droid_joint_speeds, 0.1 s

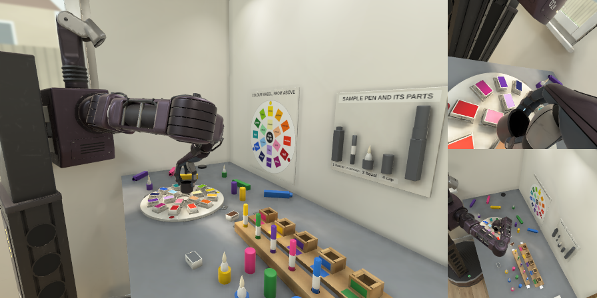R joints 71 89 -86 131 115 -64 -72, 275 -230 88, 0 0 -100, -22 97 0, 37, tips 13 13 104, 20 63 106, 5 64 105, -9 34 48, -18 33 44. Torso joints 620. Base. Camera -195 -814 349, 74 65 -19, 66 -75 -1

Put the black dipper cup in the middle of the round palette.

[-0.16, -0.48, -0.08, -0.17, -0.21, 0.03, -0.10, 0.72, 0.000, 0.000, 0.000, 0.000, 0.000, 0.000, 0.000, 0.000, 0.000, 0.000, 0.000, 0.000, 0.000, 0.000, 0.000, 0.000, 0.000, 0.000, 0.00]
